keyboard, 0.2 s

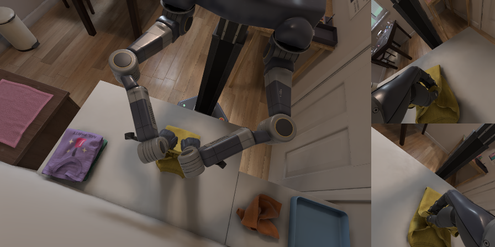R -47 732 221, -6 99 -12, 39 14 91, 1, tips 16 36 126, 22 52 126, 4 52 126, -13 48 122, -28 49 110. L 82 732 183, -1 99 -13, -14 -14 -98, 1, tips 15 -41 123, 21 -57 125, 4 -57 125, -12 -52 122, -27 -54 109. Base. Camera 1615, 7 91 41, 100 -7 0

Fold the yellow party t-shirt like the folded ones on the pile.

R> a3 f14 s14 x1 L> a4 f15 s14 i1 x1
